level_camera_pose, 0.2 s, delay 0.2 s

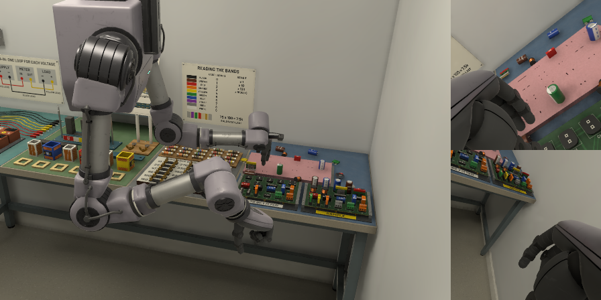R 87 688 907, 0 100 0, 81 -1 58, 27, tips 15 18 124, 23 75 126, 5 43 74, -11 40 66, -27 37 59. L 178 751 1530, 2 100 3, -24 3 -97, 23, tips 15 -28 125, 22 -66 126, 5 -66 125, -11 -40 66, -27 -38 59. Base. Camera 844, 1 42 91, 100 -3 0
R522672477500600500581499558027t500500500i500500500m500500500r500500500l500500500 L545688632502600503476503403023t500500500i500500500m500500500r500500500l500500500 B500500500

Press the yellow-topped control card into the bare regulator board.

R522672477501600500581499558026m500500499 L534694649500600500476500403023l500500499
